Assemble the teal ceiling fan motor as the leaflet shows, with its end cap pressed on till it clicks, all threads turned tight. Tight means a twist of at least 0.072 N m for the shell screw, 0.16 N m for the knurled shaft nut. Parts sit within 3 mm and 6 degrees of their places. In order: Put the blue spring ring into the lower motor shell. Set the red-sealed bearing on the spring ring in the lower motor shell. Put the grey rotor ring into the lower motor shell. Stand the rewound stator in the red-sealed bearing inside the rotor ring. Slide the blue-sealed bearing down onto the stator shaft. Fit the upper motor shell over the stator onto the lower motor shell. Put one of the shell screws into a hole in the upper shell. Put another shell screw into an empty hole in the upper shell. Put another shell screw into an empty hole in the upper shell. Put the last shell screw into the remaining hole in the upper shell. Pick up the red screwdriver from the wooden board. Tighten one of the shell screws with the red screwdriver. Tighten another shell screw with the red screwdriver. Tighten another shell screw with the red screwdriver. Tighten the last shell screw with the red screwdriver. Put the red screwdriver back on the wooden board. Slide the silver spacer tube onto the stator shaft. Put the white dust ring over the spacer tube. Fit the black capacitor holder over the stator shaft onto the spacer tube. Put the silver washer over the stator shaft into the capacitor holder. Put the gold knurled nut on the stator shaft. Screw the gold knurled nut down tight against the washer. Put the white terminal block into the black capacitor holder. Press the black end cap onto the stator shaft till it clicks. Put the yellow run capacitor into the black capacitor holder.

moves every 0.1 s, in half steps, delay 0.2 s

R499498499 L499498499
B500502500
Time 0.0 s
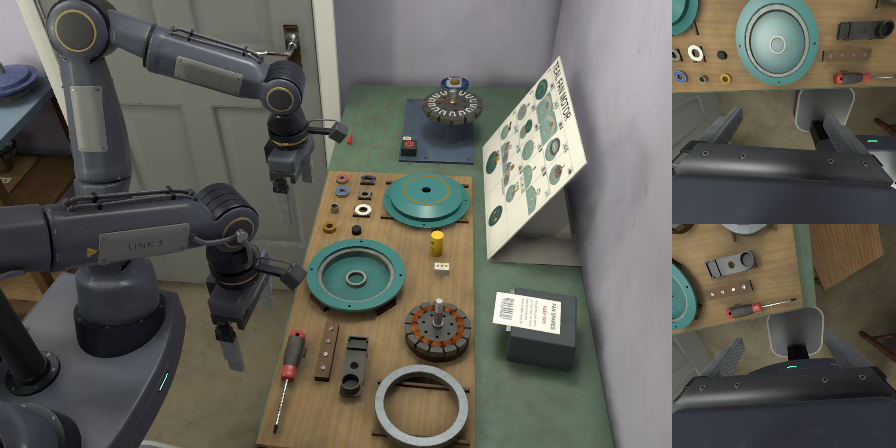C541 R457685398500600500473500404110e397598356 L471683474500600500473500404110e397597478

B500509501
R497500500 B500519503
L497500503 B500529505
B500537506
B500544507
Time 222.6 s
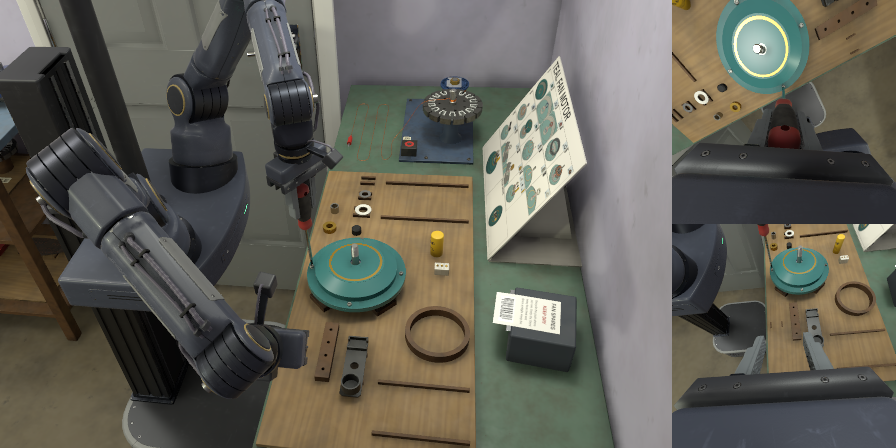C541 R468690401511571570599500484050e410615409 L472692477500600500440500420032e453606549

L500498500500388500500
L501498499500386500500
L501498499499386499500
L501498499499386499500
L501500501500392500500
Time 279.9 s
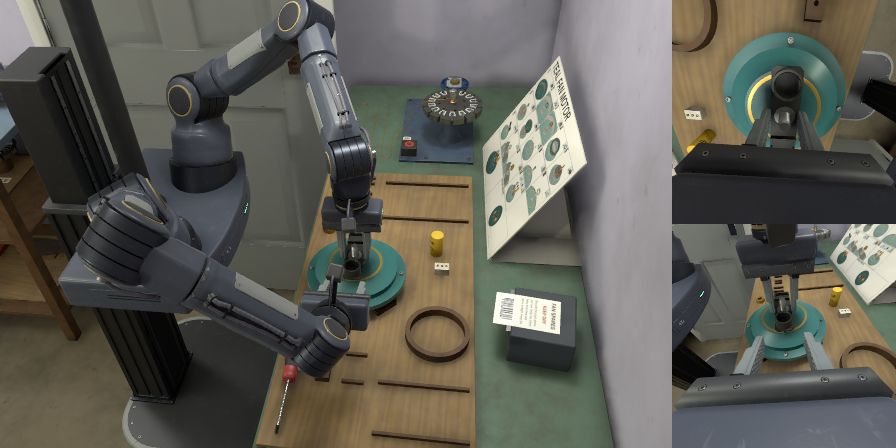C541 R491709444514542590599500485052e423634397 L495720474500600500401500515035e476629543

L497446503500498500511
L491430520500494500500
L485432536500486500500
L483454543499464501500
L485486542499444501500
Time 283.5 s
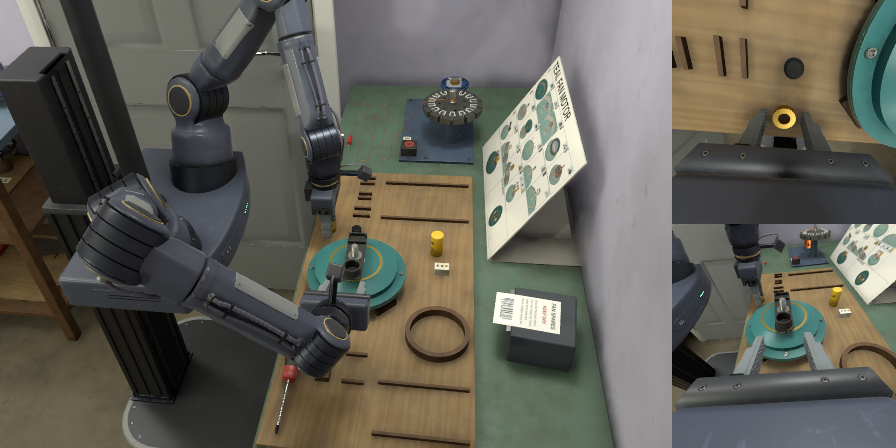C541 R491709444514542590599500485052e423634397 L481738515500600500485500401046e464613555

hold
hold
hold
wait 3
L499472501
L500440497
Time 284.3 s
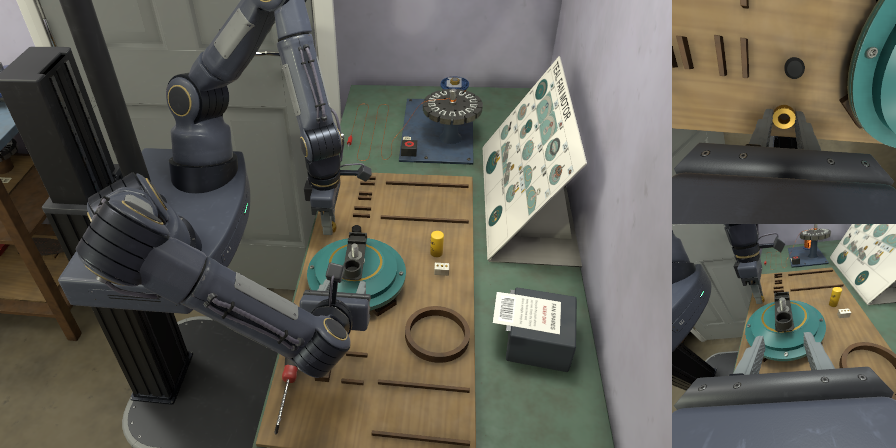C541 R491709444514542590599500485052e423634397 L481738516500600500485500401029e464613555

L505416485
L509408472500496500500e468474530
L511426465500472500500e476482509
L511454468500444500500
L512472463500430500500
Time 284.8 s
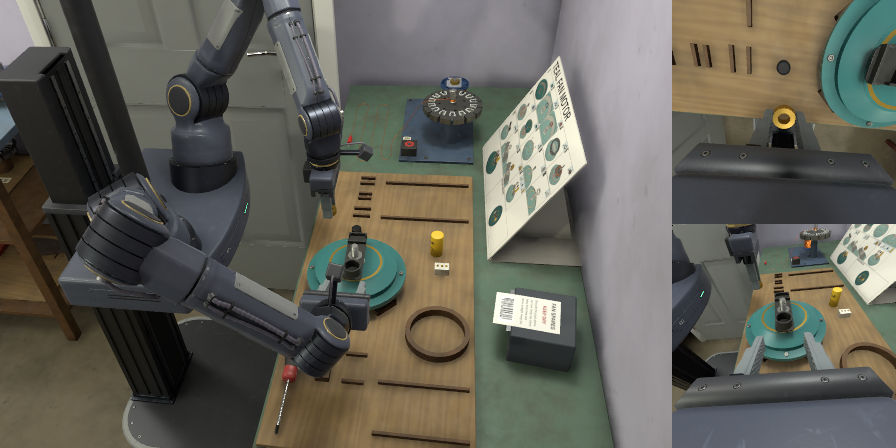C541 R491709444514542590599500485052e423634397 L482721511500600500488500401029e458607561

L515474455500428500500
L518474447500428500500
L520474445499430499500
L518474444499430499500
L520474442499428499500
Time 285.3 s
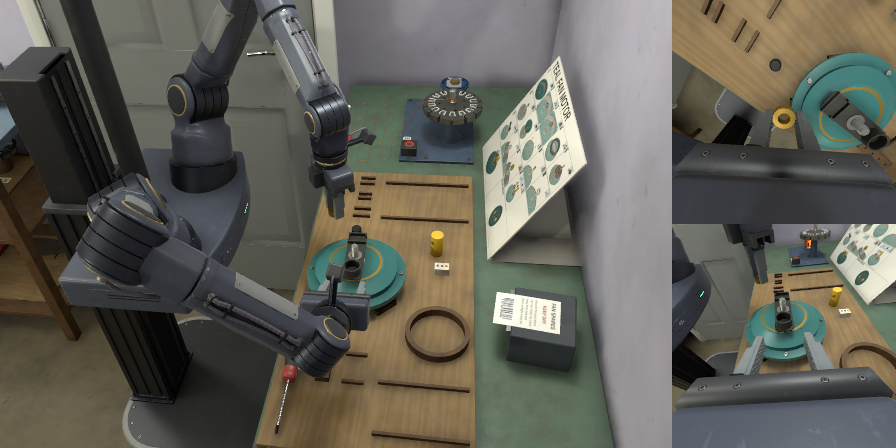C541 R491709444514542590599500485052e423634397 L486713500500600501548501412029e454606553

L521474444499430499500
L521474444500430500500
L518474444500430500500
L518474444499428499500e498518452
L517486454499436499500
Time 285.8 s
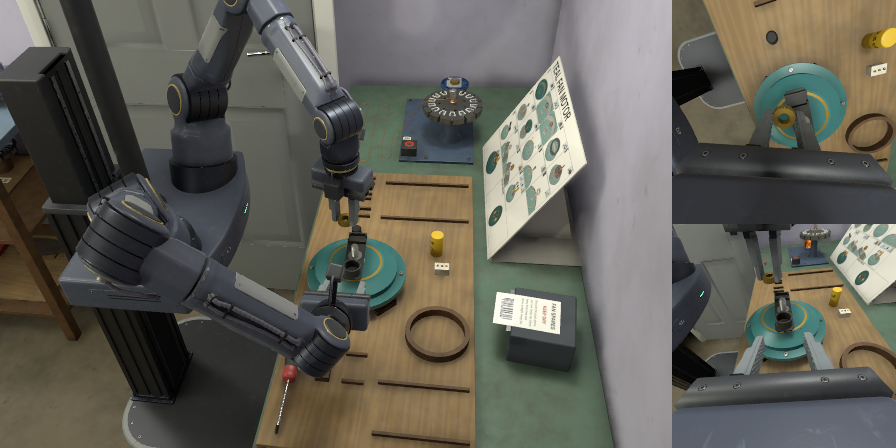C541 R491709444514542590599500485052e423634397 L492707484500600501591500459029e452608540

L514500465499448499500
L506520478500470500500
L503534489
L500526497
hold
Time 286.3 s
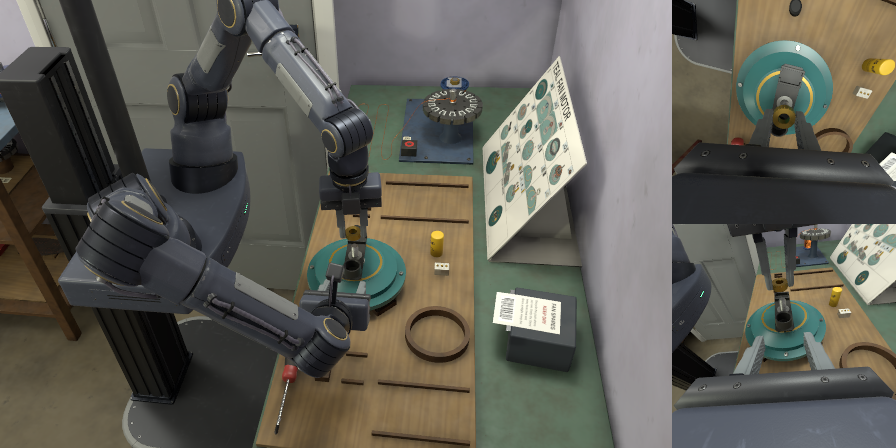C541 R491709444514542590599500485052e423634397 L495707474500600501600500502029e451612529

L497498503
hold
L500500503
L500504503
L499508501
L499512501
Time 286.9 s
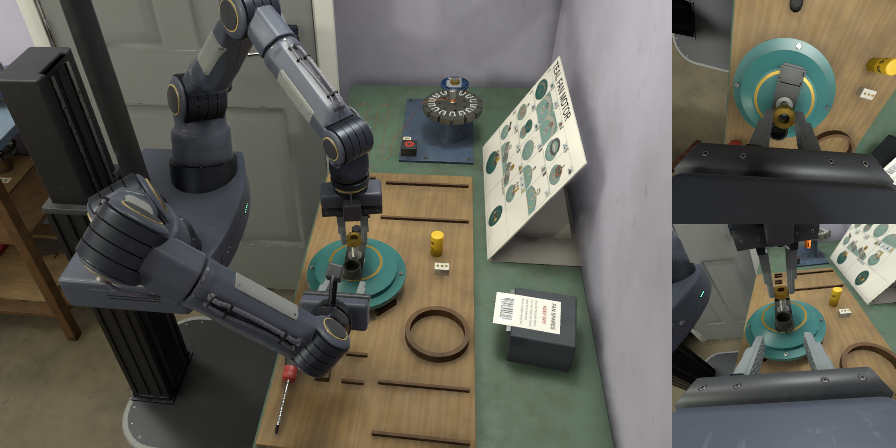C541 R491709444514542590599500485052e423634397 L495710473500600500600500502029e452614528

L499516501
L499520501
L499520501
L498518504
L498518504
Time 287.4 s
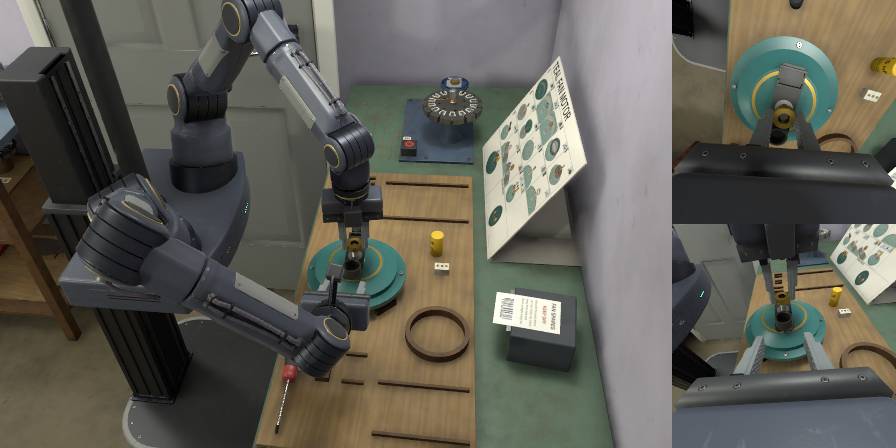C541 R491709444514542590599500485052e423634397 L495714473500600500600500502029e454615527

hold
L499502501
hold
hold
L499502501500548500500
L499502501500594500500
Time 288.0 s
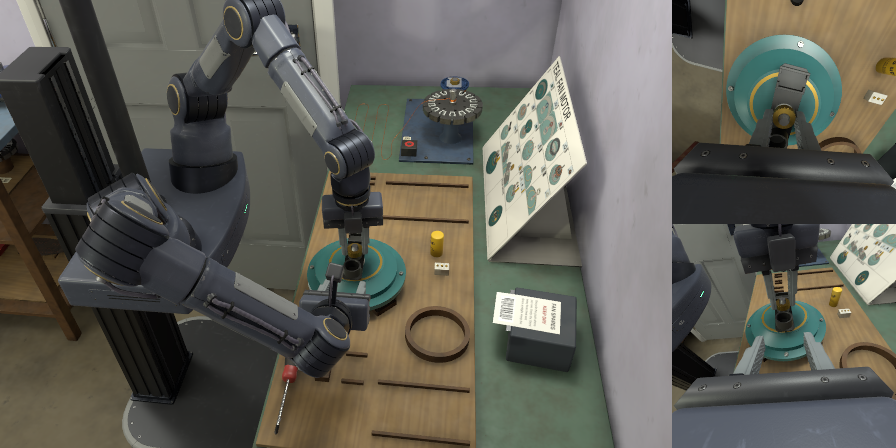C541 R491709444514542590599500485052e423634397 L495717473500600500600500502029e454616526

L500502503499620499500
L500502503497622500500
L500502503500620500500
L500502503500620500500e536518526
L500502503500620500500
